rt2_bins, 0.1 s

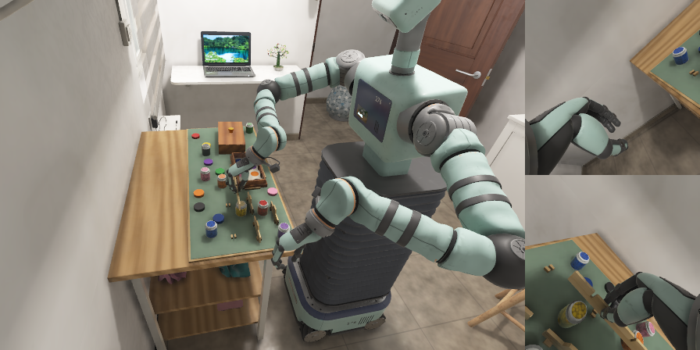R 513 23 96, 4 -1 -100, 100 -1 4, 0, tips 13 33 104, 20 45 105, 5 45 105. L 443 351 147, 0 0 -100, -98 -20 0, 21, tips 13 -23 105, 20 -56 106, 5 -56 105. Base. Camera 617 729 695, -20 -77 -60, -98 21 6

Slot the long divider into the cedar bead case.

0 122 112 128 127 127 127 255 128 128 128 128 128 128 128 128 128 128 128 128 128 128 128 190 128 128 128 128 128 128 128 128 128 128 128 128
